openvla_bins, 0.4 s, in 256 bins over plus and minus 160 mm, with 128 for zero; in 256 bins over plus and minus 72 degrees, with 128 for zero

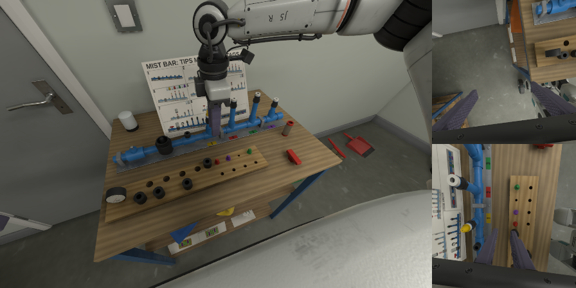R -6 -52 459, 0 65 76, 24 74 -63, 30. L -444 152 232, 0 66 75, 95 -24 21, 128. Base. Head -18 49. Camera 465, 0 -66 -75

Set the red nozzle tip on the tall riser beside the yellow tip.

135 187 150 128 128 128 60 128 128 128 128 128 128 255 128 128 128 128 128
